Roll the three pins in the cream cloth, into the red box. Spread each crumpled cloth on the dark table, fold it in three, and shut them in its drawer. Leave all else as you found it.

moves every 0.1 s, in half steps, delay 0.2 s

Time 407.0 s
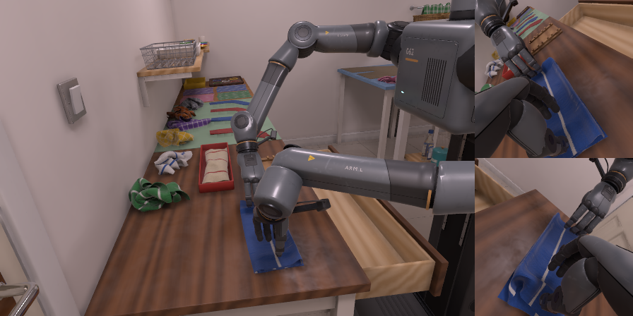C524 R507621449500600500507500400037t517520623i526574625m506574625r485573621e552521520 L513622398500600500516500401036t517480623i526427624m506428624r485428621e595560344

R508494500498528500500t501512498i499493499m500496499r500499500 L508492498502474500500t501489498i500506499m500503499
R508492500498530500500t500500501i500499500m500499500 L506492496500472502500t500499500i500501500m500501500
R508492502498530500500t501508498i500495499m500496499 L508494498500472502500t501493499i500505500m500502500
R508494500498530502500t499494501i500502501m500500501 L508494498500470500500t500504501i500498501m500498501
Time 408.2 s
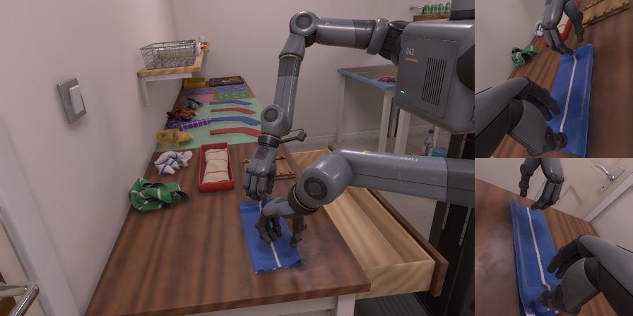C524 R512618449499600498441498419030t516524624i526570625m506570625r485570621e556514531 L518617397499600501573502432030t517476623i526430625m506430625r485430621e612556335

R510502498500534500500 L508500500500464502500
R510504498500534500500 L508500500500466502500
R510504498500534500500 L510502500502466502500
R510504496500532502500e495508486 L510504498500466502500
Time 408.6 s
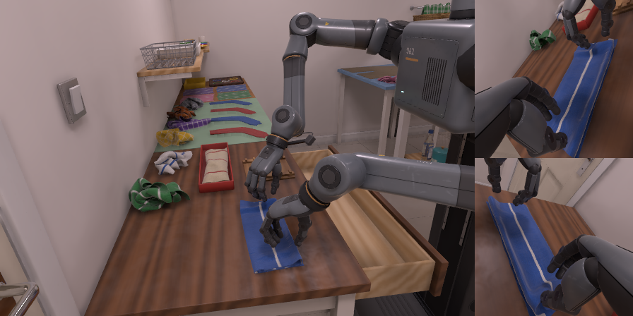C524 R514618449498600498422498438030t516524624i526570625m506570625r485570621e556514532 L520618397498600501589502454030t517476623i526430625m506430625r485430621e617560335

R508504496500532502500e495504486 L508504498500466502500
R508504496500530500500e495506486 L508504500500466500500
R508506496500528500500e495508484 L508504500500468500500
R506506496500528502500e493510480 L508506500500472502500
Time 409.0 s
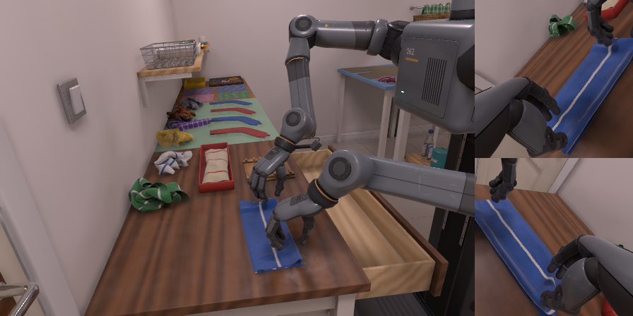C524 R516619448497600499409497459030t516524624i526570625m506570625r485570621e555516530 L522619396496600501597504478030t517476623i526430625m506430625r485430621e621566337

R506506496500526502500 L508506500500474502500
R506504496500524500500 L508506500500474500500
R508506498500522500500 L508508500500476500500
R506504498500518500500 L506506500498480502500
